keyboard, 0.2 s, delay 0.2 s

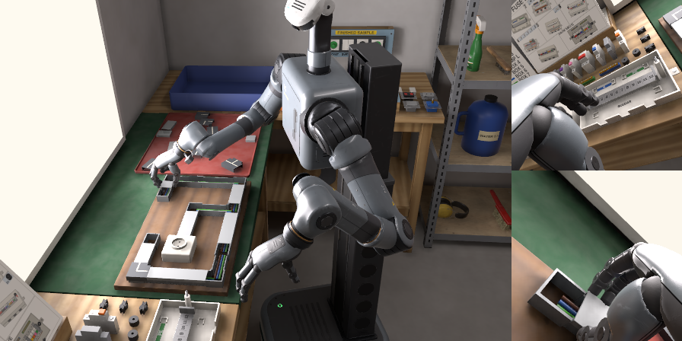R -345 987 1474, -5 100 5, -100 -6 7, 35, tips 16 21 123, 26 73 124, 6 72 124, -14 43 56. L 0 815 815, 0 100 0, 99 0 17, 96, tips 17 13 122, 29 -106 123, 6 -107 125, -18 -107 121. Base. Camera 1839, -2 54 84, 100 4 0

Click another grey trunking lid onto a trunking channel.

R> x15
